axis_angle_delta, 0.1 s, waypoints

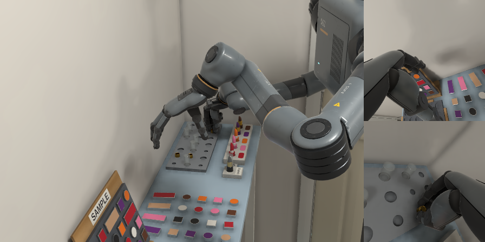R 373 -489 16, 0 1 -100, 40 -91 -1, 9, tips 16 34 123, 25 59 125, 6 59 124, -13 40 64. L 514 75 274, 0 0 -100, -100 0 0, 96, tips 17 13 122, 29 -106 123, 6 -107 125, -18 -107 121. Base. Camera 552 1168 821, -4 -91 -42, -100 6 -4

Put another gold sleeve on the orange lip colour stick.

right position: 0.0 0.0 0.0; rotation: -0.34 0.92 0.19 0.2; gripper: 0.0; thumb: 0.1 1.1 -0.3; index: -0.1 -0.7 -0.2; middle: 0.0 -0.4 -0.1; ring: 0.0 0.0 -0.3
left position: 0.1 -0.1 0.1
base: 0.0 0.0 0.0
